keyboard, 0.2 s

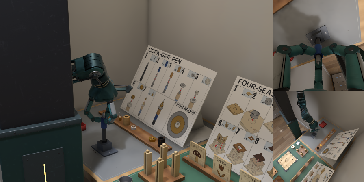R -114 672 1351, 0 100 0, -33 0 -94, 16, tips 0 -16 135, 14 8 136, -14 8 135. Base. Camera 1584, 0 38 93, 100 0 0

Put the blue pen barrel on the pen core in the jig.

> a1 f27 x14
